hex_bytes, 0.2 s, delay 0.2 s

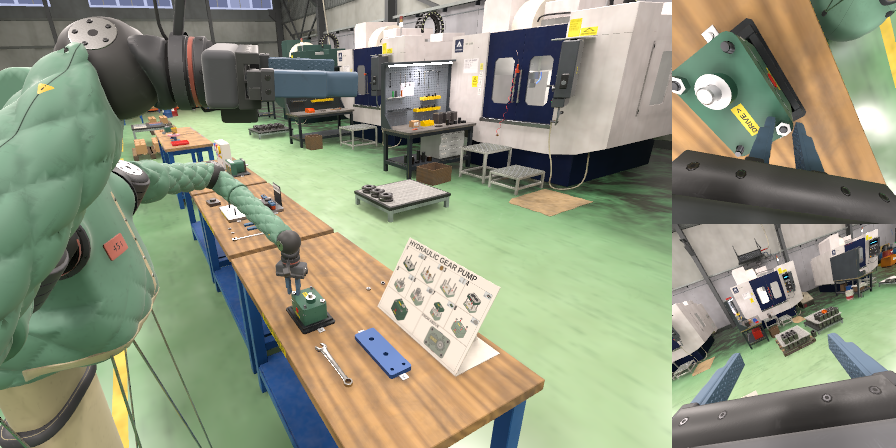R -4 8 417, 98 7 18, 18 11 -98, 110. L -200 785 1236, 0 100 0, -96 0 29, 25. Base. Camera 881, -2 38 92, 100 5 0

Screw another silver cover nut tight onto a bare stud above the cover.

8008008008008008000007F78037FE7FF7FE2DBC6D800800800
